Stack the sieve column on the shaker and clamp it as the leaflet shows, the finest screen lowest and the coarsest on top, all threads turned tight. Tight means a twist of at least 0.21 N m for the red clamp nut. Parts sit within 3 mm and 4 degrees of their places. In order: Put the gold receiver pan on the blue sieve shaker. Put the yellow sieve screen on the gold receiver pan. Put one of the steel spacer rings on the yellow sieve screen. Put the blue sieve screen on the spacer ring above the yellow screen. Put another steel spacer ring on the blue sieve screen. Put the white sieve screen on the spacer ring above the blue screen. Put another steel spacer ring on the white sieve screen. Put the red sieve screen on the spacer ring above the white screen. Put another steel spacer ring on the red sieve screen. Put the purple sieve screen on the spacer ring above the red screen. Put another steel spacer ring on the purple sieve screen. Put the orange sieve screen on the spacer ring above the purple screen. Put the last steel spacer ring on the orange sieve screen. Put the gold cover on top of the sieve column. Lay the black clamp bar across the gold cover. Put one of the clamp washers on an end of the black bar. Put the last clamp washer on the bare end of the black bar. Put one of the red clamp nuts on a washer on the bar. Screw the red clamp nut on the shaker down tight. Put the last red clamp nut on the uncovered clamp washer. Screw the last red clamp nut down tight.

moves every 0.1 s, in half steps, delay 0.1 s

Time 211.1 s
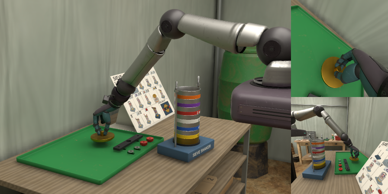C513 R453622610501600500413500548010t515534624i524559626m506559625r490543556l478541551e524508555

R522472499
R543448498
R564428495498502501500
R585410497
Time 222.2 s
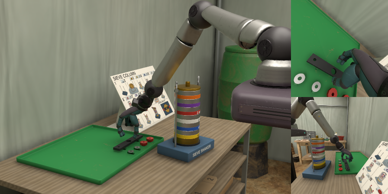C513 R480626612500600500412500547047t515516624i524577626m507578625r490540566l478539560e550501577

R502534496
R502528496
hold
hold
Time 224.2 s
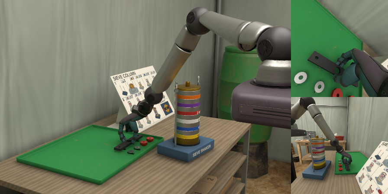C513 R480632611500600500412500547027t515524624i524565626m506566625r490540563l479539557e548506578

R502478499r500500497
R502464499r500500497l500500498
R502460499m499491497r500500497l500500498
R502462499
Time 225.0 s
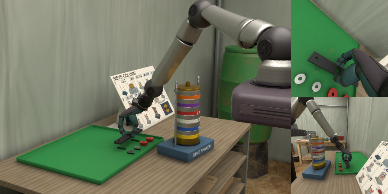C513 R480625611500600500412500547027t514524624i524565626m506566625r491540557l479540552e550500577

hold
hold
R506486498t503522494r500502499l500501500
R513472498500502500500
R525444496
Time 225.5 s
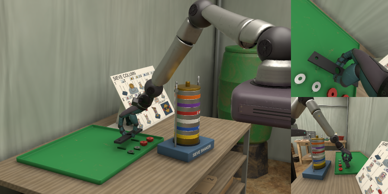C513 R480624611500600500412500547027t515524624i524565626m506566625r490542556l478541551e550500577

R539420496500504500500
R551400495500506500500
R558388491500508500500
R564382489500510500500
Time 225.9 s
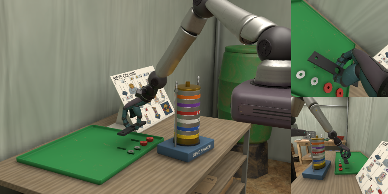C513 R486612611500600500413500550027t515524624i524565626m506566625r490543556l478542551e556485574

R569378489499510498500
R572378489497510500500
R573380488497510500500
R578384487497510500500
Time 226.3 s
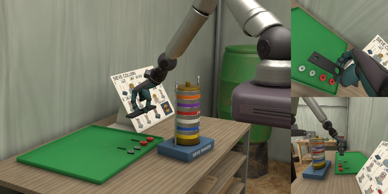C513 R497592609500600499416500554027t515524624i524565626m506566625r490543556l478542551e569468568

R581386485497510500500
R584390482499510498500e613430451
R587392480499510498500e617438446
R594400475499510498500e617444440
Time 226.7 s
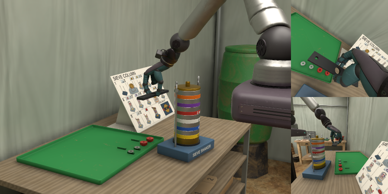C513 R509574607500600499419501559027t515524624i524565626m506566625r490543556l478542551e586456560

R600406473498510501500e617450433
R605418467498510501500e612456426
R604432462497508500500
R597454460
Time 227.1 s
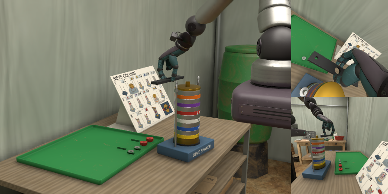C513 R525560603499600498423501564027t515524624i524565626m506566625r490543556l478542551e604448549

R584472462
R562488469500502500500
R540498477
R522502486
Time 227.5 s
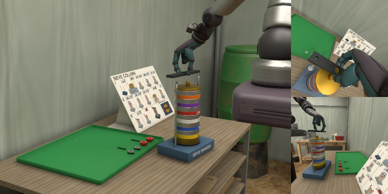C513 R538555598500600498424501565027t515524624i524565626m506566625r490543556l478542551e614446541

hold
hold
hold
hold
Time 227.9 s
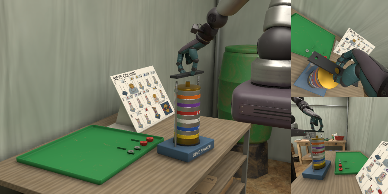C513 R540556596500600498424501565027t515524624i524565626m506566625r490543556l478542551e614446540

hold
R503506500499498498500
R503514500
R501518502
R501518502
R500518500
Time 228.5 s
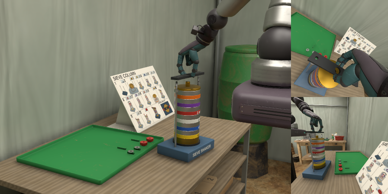C513 R540558597500600497424502565027t515524624i524565626m506566625r490543556l478542551e614447542

R502518499
R502524499
R502530499
R502532499
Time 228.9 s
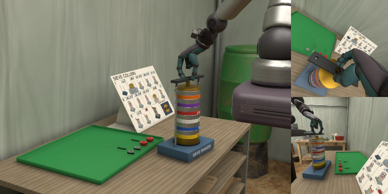C513 R540561597501600497424502565027t515524624i524565626m506566625r490543556l478542551e612447544

R502530499
R502520499
Rt503517496i498490497m500493498
Rt501506499i499497499m500498499
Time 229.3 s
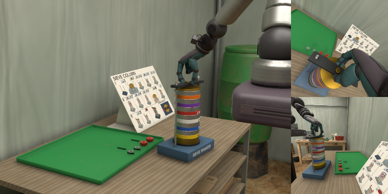C513 R540566597500600497424502565027t515524624i524565626m506566625r490543556l478542551e609448547

Rt500499500i500501500m500501500
Rt500497500i500503500m500503500
Rt500495500i500505500m500505500
Rt500490500i500513500m500511500r500498504l501498502
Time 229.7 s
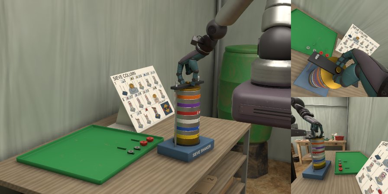C513 R540566597500600497424502565031t515522625i524567626m506568625r490543556l478542551e609448547

Rt500494500i500510500m500509500r500499504l500499503
Rt500498500m500505500r500498507l500498506
R500500497i500500499
Rr500500503l500500503
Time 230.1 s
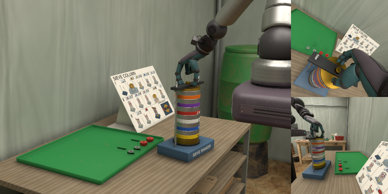C513 R540566597501600497424502565049t515514625i524578626m506578625r490541561l478540555e609448547

Rt500501500r500500502l501500502
Rr500500502
hold
Rr500500501l500500501
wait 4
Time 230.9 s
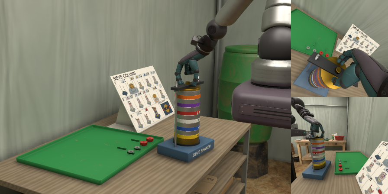C513 R540566597500600497424502565047t515516625i524578625m506578625r490540566l478539559e609448547

R500500500
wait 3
R500488497
R498472497m500501500
R483454498500502500500
R463444497500506500500
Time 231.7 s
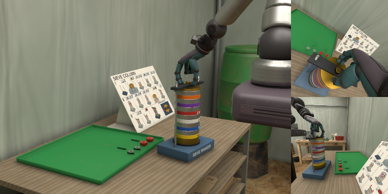C513 R540565597501600497424502565047t515516625i524578625m506578625r490540566l478539559e609448546

R439450495500514500500e447476465
R421464494500524500500m500499500e411474464
R415482493501530502500t500505500i500496500m500495500e388478466
R422500493501532502500e381484467
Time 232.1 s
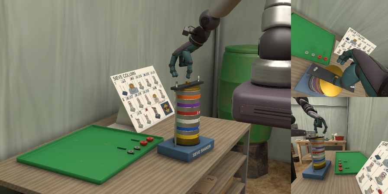C513 R530557596501600497429503571047t515516625i524577625m506578625r490540566l478539559e599443540

R430512493501532502500t500505500i500496500m500495500e383490470
R438520494501532502500t500505500i500496500m500495500e385498473
R442528493503532500500t500501500i500501501m500499500e382506473
R447536492503532500500t500507499i500497500m500497499r500500499l501500499e382514473
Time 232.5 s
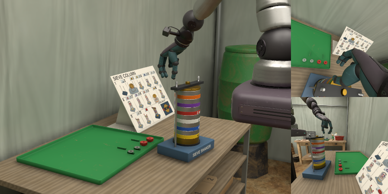C513 R520559596500600497441502581036t515522625i524572625m506572625r490540566l478539559e585442537

R447546492503534500500t500502500i500499500m500499500r500500501l501500500e380522472
R444558492503540500500t501509498i500495499m500495499r500500499l500500499e372534476
R443570490503546500500t500498500i500499500m500500501r500500501l500500501e368546481
R443578490503548500500m500501500e373556487
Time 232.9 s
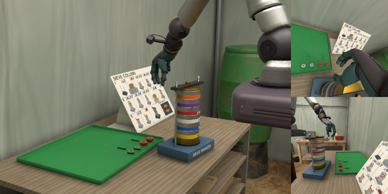C513 R511566595500600498457502590028t515527624i524570625m506569625r490540566l479539559e566445533

R444584489503550500500
R449588488503550500500
R452592489503550500500
R456594488502550499500
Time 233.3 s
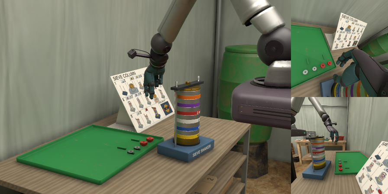C513 R502579593499600499483501598031t515524624i524570625m506570625r490540566l479539560e547455532

R458594487500548500500
R459596485500548500500
R462596486500548500500e429596518
R465598486502550499500e434600519
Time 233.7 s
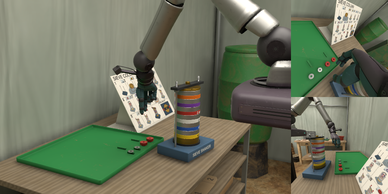C513 R494596591499600500513501599031t515524624i524570625m506570625r490540566l479539560e530472534

R466600485500550500500e440606520
R465604483500546500500e442614519
R465604483500540500500e449614515
R469600485500530500500e457610512
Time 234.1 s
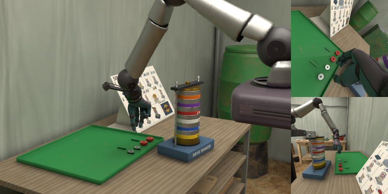C513 R488612589500600500539500592031t515524624i524570625m506570625r490540566l479539560e520489537

R474586489500518500500e468594507
R484564492e478570504
R491542494e487546502
R496522498
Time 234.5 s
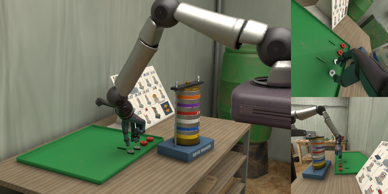C513 R484626587500600500548500588031t515524624i524570625m506570625r490540566l479539560e516501538

hold
hold
hold
hold
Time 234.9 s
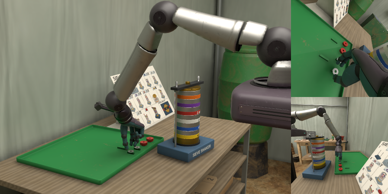C513 R483628587500600500548500588031t515524624i524570625m506570625r490540566l479539560e516503538

hold
hold
R506498501
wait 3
R504508499
R506518498
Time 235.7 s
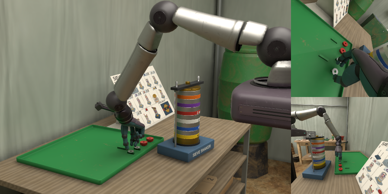C513 R483628587500600500548500588031t515524624i524570625m506570625r490540566l479539560e516502538

R506528498
R506530498
R503522498
hold
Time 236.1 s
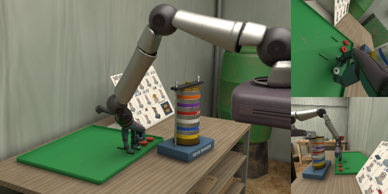C513 R484631587500600500548500588031t515524624i524570625m506570625r490540566l479539560e515505538

hold
hold
Rt500504500i500495500m500496500
hold
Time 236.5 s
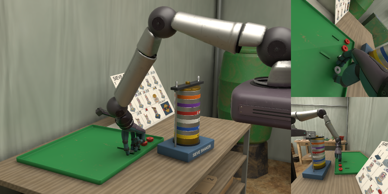C513 R484633587500600500548500588031t515524624i524570625m506570625r490540566l479539560e515507538

Rt500504500i500495500m500496500
Rt500504500i500495500m500496500
Ri500495500m500496500
Rt500504500i500495500m500496500
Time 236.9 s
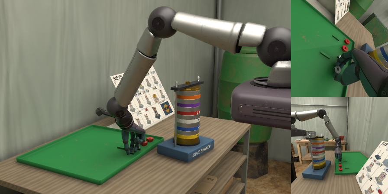C513 R484633587500600500548500588020t515529624i524563626m506564625r490540566l479539560e515507538

Rt500499500i500501500m500495500
Rt500503499i500498499m500499499
Rt501508498i499496499m500499499r500500498l500500498
Rt500507498i499497499m500500499r500500497
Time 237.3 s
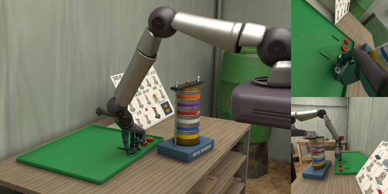C513 R484633587500600500548500588018t515528624i524562625m506562625r490540566l479539560e515507538

Rt500505499m500498499r500500497l501500497
R503492500i500497499r500500497
R503484500r500500497l500500498
R501470502l500501498
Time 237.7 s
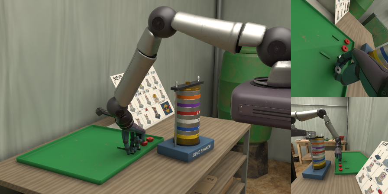C513 R484632587500600500548500588017t515530624i524561625m506563625r490540562l479539556e515506538

R503462500
R503462500t501505499r500501498l500501498
R503468500
R503480500
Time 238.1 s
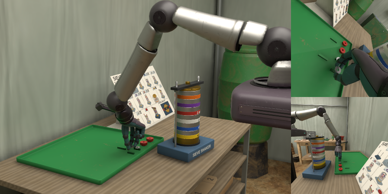C513 R484627587500600500548500588017t515530624i524561625m506563625r490541560l478541554e516501537

Rt501506499
hold
hold
R504486502
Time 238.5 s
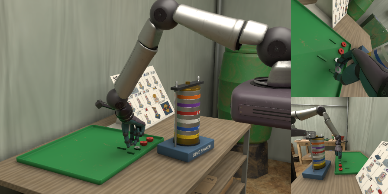C513 R484626587500600500548500588017t515530624i524561625m506563625r490541559l478541554e516500537

R508470504i499497499m500497499r499501499
R520444513l500500499e520452507
R530420520500498500500e532428509
R544400529500494500500e544408509
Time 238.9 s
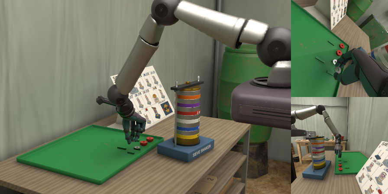C513 R486619588500600500548500588017t515530624i524561625m507563625r490542558l478541553e518494537

R552386533500488500500t501506498e555396507
R560382537500486500500t501507498r500500499e562394503
R565380541500484500500e571394502
R570382540500484500500e576398498
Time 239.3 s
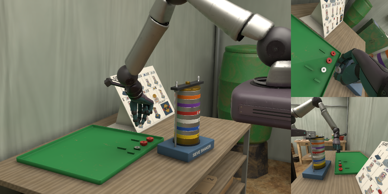C513 R494601594500600500542500591017t515530624i524561625m507563625r490542558l478541553e528477538

R573384541500484500500e582404496
R576386538500486500500e588408494
R580390537500486500500e591414492
R586394535500486500500e596418488
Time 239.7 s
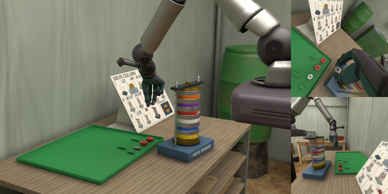C513 R504585599500600500535500594017t515530624i524561625m507563625r490542558l478541553e538465538

R592398534500484500500e598424484
R600404530502484499500e600430478
R606410528503484500500e601436475
R614418525501484502500e600442470
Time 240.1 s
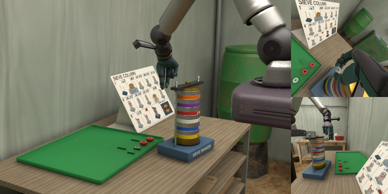C513 R519569605500600500527500596017t515530624i524561625m507563625r490542558l478541553e553452535

R620426523500486500500e598450467
R623438521500486500500
R623450518500488500500
R612464514
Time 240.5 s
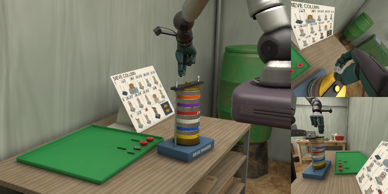C513 R537557609499600501519500598017t515530624i524561625m507563625r490542558l478541553e569444530

R597476510
R573488508
R549496506
R527500502
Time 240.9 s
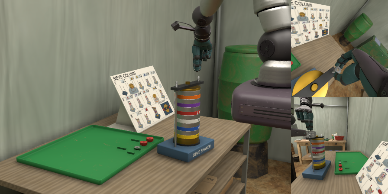C513 R552554611499600501516500599017t515530624i524561625m507563625r490542558l478541553e578440526

R513502500
hold
hold
hold
hold
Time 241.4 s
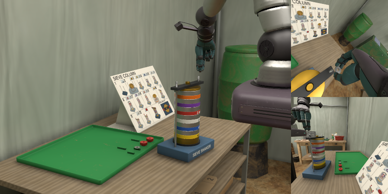C513 R554554611499600501516500599017t515530624i524561625m507563625r490542558l478541553e579440526

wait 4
R499506498
R496514498
R493522500502498499500
R491526502
R494524502502500499500
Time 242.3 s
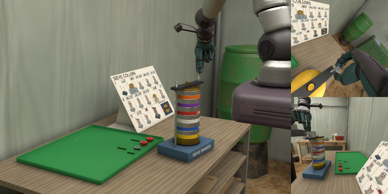C513 R553556611499600501516499599017t515530624i524561625m507563625r490542558l478541553e576441528

R496522501
R500516500
R502512499
hold
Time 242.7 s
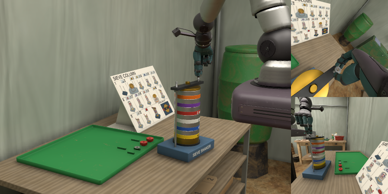C513 R552560612500600501516499599017t515530624i524561625m507563625r490542558l478541553e574442529

hold
hold
hold
R502502499
R503506500
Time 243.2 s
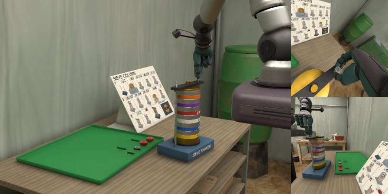C513 R552561612500600501516499599017t515530624i524561625m507563625r490542558l478541553e573442530

R503510500
R502514499
R502518499
R502518499
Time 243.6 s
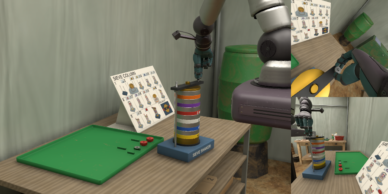C513 R552562612500600501516499599017t515530624i524561625m507563625r490542558l478541553e572443530

R502512499
R503506498t501505499i500498500
Rt500502500i500499500m500499500
Rt500499500i500501500m500501500
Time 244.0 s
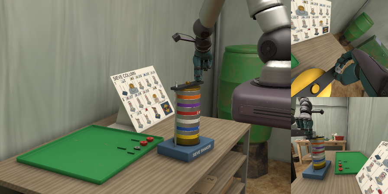C513 R552564612500600502516499599017t516530624i524562626m507563625r490542558l478541553e570444531

Rt500496500i500503500m500503500
Rt500495500i500504500m500504500
hold
Rt500496501i500503500m500502500
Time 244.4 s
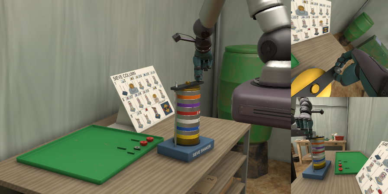C513 R552564612500600501516499599023t516528624i524565625m507567625r490542558l478541553e570444531

Rt500496501
Rt499495501
hold
Rt499494501
hold
Rt500494500
hold
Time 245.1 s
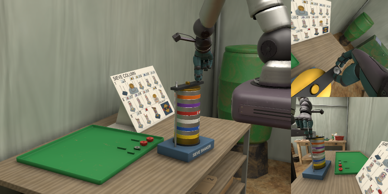C513 R552564612500600501516499599027t515526624i524567626m507568625r490542558l478541553e570444531

hold
R502490499
R502476499
R499462498t500499501i500501500
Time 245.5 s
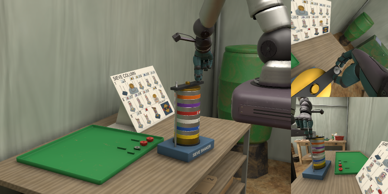C513 R552564612500600501516499599030t515522624i524567626m507568625r490542558l478541553e570444531

R492456499t500503500m500501500r500499504l500499503
R470466500i500501500l500499504
R445484503500502500500t500502500i500502500m500502500l500499503
R412508506500506500500r500500502l501500502e464518525
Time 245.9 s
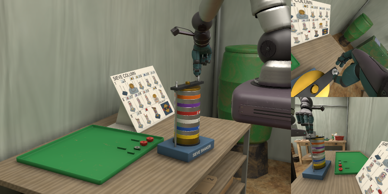C513 R550558612500600502516498599030t515524624i524568626m507569625r490541561l478539556e574442529

R390528507500510500500r500500502l501500502e440530540
R376542508500512500500r500500502
R375552506500514500500r500500502l500500502
R382566498500514500500r500500502
